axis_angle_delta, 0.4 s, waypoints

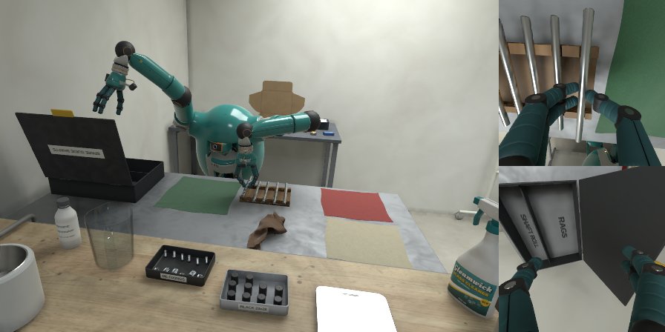R 590 -344 360, 25 -25 -93, 97 1 26, 120, tips 0 -69 145, 12 68 147, -12 68 146. L 473 191 53, 1 7 -100, 1 -100 -7, 9, tips 0 13 145, 12 -12 146, -12 -12 146. Base. Camera 1723 395 621, -92 -15 -36, -17 99 3

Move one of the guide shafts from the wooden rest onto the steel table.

right position: 0.0 0.0 0.0; thumb: 0.0 0.0 0.0; index: 0.0 0.0 0.0; middle: 0.0 0.0 0.0
left position: 2.8 -5.6 2.5; rotation: -0.14 -0.03 0.99 26.7; gripper: 0.0; thumb: 0.0 -0.5 -0.2; index: 0.0 0.4 -0.1; middle: 0.0 0.3 -0.1
base: 0.0 0.0 0.0
